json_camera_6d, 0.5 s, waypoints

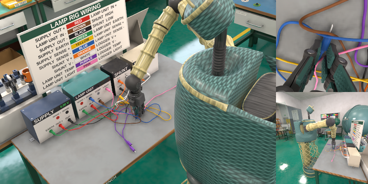R 9 114 1891, 15 71 69, -81 -31 50, 13. Base. Camera 2064, -8 -78 -62
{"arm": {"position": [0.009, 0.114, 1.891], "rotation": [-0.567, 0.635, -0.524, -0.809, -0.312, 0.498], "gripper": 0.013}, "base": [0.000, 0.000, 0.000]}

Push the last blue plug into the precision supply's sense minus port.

{"arm": {"position": [0.025, 0.092, 1.887], "rotation": [-0.575, 0.632, -0.520, -0.804, -0.317, 0.503], "gripper": 0.000}, "base": [0.000, 0.000, 0.000]}
